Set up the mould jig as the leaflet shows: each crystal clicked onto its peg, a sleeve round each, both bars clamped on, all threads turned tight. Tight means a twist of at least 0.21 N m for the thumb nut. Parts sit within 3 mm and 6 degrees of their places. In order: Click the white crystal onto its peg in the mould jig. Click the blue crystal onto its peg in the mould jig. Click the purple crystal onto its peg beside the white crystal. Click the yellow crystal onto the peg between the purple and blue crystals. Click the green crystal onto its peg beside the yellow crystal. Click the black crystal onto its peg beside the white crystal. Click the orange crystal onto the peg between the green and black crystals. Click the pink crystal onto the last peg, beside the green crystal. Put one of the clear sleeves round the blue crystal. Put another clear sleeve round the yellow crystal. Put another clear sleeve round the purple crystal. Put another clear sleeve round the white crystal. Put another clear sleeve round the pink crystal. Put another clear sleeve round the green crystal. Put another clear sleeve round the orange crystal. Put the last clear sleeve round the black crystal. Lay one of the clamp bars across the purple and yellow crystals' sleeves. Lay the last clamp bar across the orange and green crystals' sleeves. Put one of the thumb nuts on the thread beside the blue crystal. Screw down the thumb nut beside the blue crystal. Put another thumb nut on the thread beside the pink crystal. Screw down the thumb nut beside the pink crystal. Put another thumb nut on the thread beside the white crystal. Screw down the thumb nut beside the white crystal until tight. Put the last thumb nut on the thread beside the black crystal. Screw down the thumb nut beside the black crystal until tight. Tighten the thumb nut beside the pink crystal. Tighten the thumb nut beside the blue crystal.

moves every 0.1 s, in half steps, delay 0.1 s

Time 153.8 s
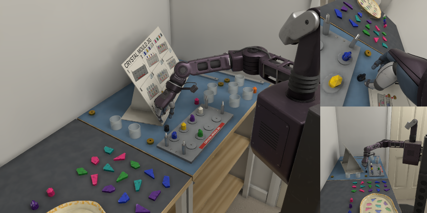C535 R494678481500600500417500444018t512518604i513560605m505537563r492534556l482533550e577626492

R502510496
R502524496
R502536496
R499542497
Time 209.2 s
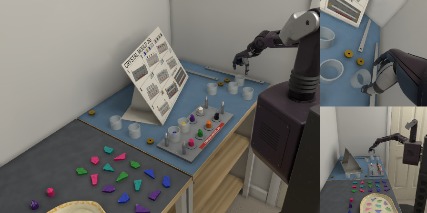C535 R584674563500600500442500582039t512504604i512574605m505537562r492534555l482533550e641613495

R499500497500502500500
hold
hold
R500508496
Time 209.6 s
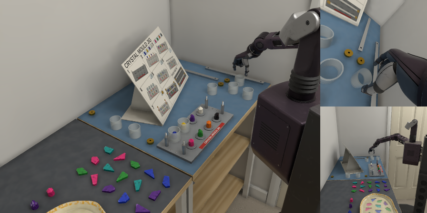C535 R584675563500600500443500582039t512504604i512574605m505537562r492534555l482533550e640613496

R500520496
R502530496
R499534497
R499532497
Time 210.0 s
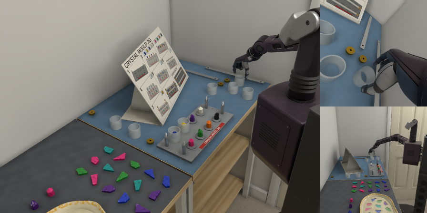C535 R585679563500600500443500582039t512504604i512574605m505537562r492534555l482533550e640615496

R499524497
hold
R499502497
hold
